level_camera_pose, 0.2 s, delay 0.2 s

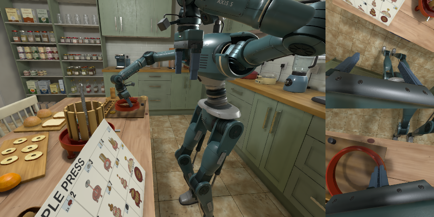R -226 384 1074, 36 91 21, 48 1 -88, 2. L 74 71 516, 0 100 0, -28 0 96, 110. Base. Camera 490, 1 35 93, 100 -2 0
R443596518536591521548501412002 L519518379500600500472500596110 B500500500

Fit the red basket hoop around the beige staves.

R441595511527591531574501433000
